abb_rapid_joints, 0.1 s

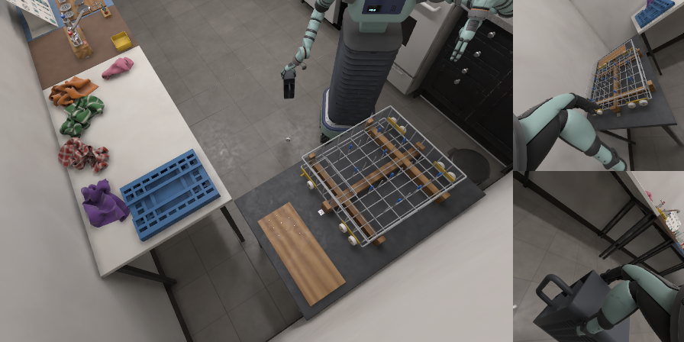R joints -41 12 7 96 -10 -51 106, 56 -466 607, 2 3 -100, 14 -99 -2, 70, tips 11 -1 105, 20 83 106, 7 80 106. L joints 80 71 -34 108 118 -112 74, 490 229 1224, 0 0 -100, -97 26 0, 81, tips 12 10 103, 20 -89 104, 5 -89 105. Torso joints 278. Base. Camera 1515 -347 2101, -43 -15 -89, -14 99 -10
T_ROB_R: MoveAbsJ [-41.0,12.1,6.7,95.6,-9.8,-51.1,106.3], vmax, fine, tool0;
T_ROB_R: g_MoveTo 69.9;
T_ROB_R: Set_thumb [11.1,-0.8,104.8];
T_ROB_R: Set_index [19.9,82.9,105.8];
T_ROB_R: Set_middle [6.6,80.4,106.3];
T_ROB_L: MoveAbsJ [79.6,71.2,-33.5,107.7,118.4,-112.3,74.5], vmax, fine, tool0;
T_ROB_L: g_MoveTo 80.6;
T_ROB_L: Set_thumb [12.4,10.4,103.3];
T_ROB_L: Set_index [19.7,-88.7,104.4];
T_ROB_L: Set_middle [4.9,-88.9,105.5];
Set_torso [278.1];
Set_base [0.0,0.0,0.0];

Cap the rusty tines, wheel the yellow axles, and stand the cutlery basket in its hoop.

T_ROB_R: MoveAbsJ [-41.0,11.7,7.1,96.1,-9.5,-51.2,105.4], vmax, fine, tool0;
T_ROB_R: g_MoveTo 55.1;
T_ROB_R: Set_thumb [12.8,32.2,102.8];
T_ROB_R: Set_index [19.2,72.0,107.7];
T_ROB_R: Set_middle [5.8,59.1,103.4];
T_ROB_L: MoveAbsJ [79.8,71.4,-33.5,107.8,118.6,-112.4,74.6], vmax, fine, tool0;
T_ROB_L: Set_thumb [12.4,10.4,103.4];
T_ROB_L: Set_index [20.0,-87.8,104.9];
T_ROB_L: Set_middle [4.9,-89.1,105.5];
Set_torso [275.8];
Set_base [0.1,0.0,0.0];
